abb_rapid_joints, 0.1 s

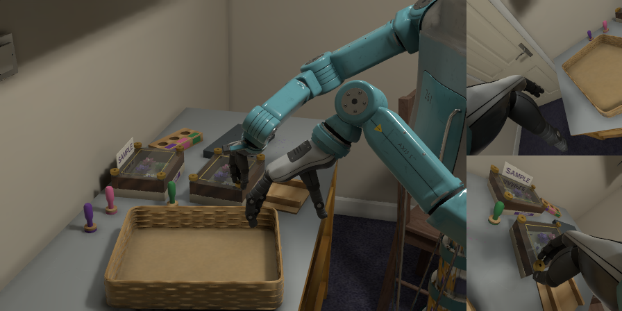R joints 57 29 -75 82 30 -105 128, 500 -263 864, 0 0 -100, 20 -98 0, 24, tips 14 27 124, 24 67 125, 6 65 125. L joints 44 43 -32 123 37 -98 45, 478 233 1056, 0 0 -100, -100 0 0, 96, tips 15 12 123, 21 -106 124, 4 -106 125. Torso joints 375. Base. Camera 652 1047 1547, -9 -90 -42, -99 10 -1
T_ROB_R: MoveAbsJ [57.4,28.9,-74.9,82.3,30.0,-105.4,128.2], vmax, fine, tool0;
T_ROB_R: g_MoveTo 23.6;
T_ROB_R: Set_thumb [13.6,27.1,124.3];
T_ROB_R: Set_index [23.7,66.6,125.5];
T_ROB_R: Set_middle [6.4,64.9,125.0];
T_ROB_L: MoveAbsJ [44.4,42.6,-32.2,123.3,37.3,-97.9,45.0], vmax, fine, tool0;
T_ROB_L: g_MoveTo 96.0;
T_ROB_L: Set_thumb [15.2,12.0,123.1];
T_ROB_L: Set_index [21.2,-105.7,124.2];
T_ROB_L: Set_middle [4.1,-106.2,125.3];
Set_torso [375.2];
Set_base [0.0,0.0,0.0];

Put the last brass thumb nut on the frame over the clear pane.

T_ROB_R: MoveAbsJ [58.7,39.0,-82.2,95.5,25.7,-90.7,111.6], vmax, fine, tool0;
T_ROB_R: g_MoveTo 27.2;
T_ROB_R: Set_thumb [13.6,25.7,123.8];
T_ROB_R: Set_index [23.7,68.0,125.5];
T_ROB_R: Set_middle [6.4,67.4,124.9];
T_ROB_L: MoveAbsJ [44.5,42.5,-32.3,123.3,37.2,-98.0,45.0], vmax, fine, tool0;
Set_base [-0.1,0.0,0.0];
